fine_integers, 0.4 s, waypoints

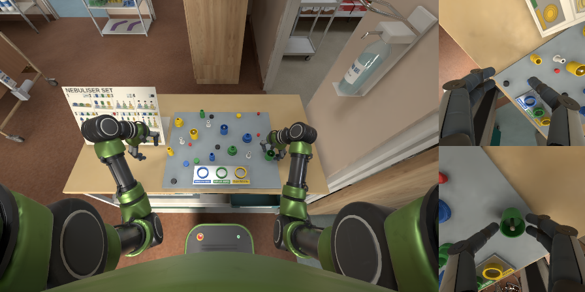R 490 -250 876, -2 -2 -100, -58 -81 3, 44, tips 0 -31 145, 12 31 146, -12 31 146. L 445 293 997, 0 0 -100, 77 -64 0, 56, tips 0 37 145, 12 -36 147, -12 -36 147. Base. Head 0 60. Camera 99 0 1631, 50 0 -87, 0 -100 0
49019,-25040,87582,29670,-9559,-196,4444,0,-3068,14499,1151,3086,14633,-1152,3086,14633,44489,29297,99750,28425,13316,-8,5587,0,3720,14522,1152,-3577,14660,-1151,-3577,14660,0,0,0,-4,10502

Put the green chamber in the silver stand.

49014,-25014,86994,29669,-9564,-158,2106,0,-1919,14308,1152,2140,14513,-1152,2141,14513,44495,29287,99742,28427,13317,-6,5610,0,3727,14517,1151,-3576,14691,-1152,-3576,14691,-2,-19,-3,-16,10503
